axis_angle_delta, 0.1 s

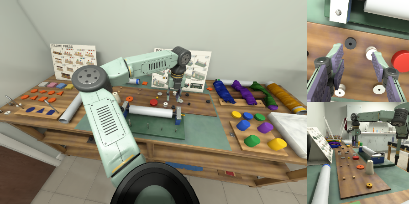R 700 -101 109, -1 0 -100, -6 100 0, 44. Base. Head 2 45. Camera 237 2 530, 71 2 -71, 3 -100 0

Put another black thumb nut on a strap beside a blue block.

position: 0.5 -1.4 -2.8; rotation: -0.01 -0.02 1.00 24.8
base: 0.0 0.0 0.0
